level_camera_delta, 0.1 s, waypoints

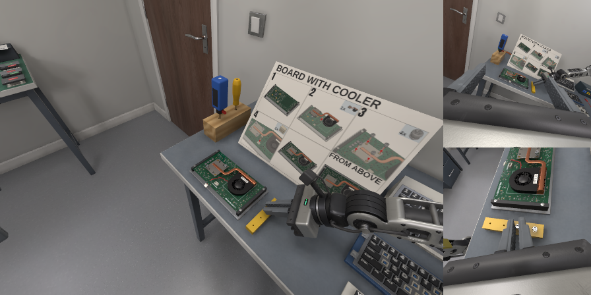R 127 473 246, -67 64 36, 47 -1 88, 8. L -305 236 120, 67 7 74, 74 -18 -65, 110. Base. Head -10 45. Camera 504, 0 71 71, 100 0 0

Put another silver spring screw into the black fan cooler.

R500501500500500501492 L501500501 B500500500 E499500
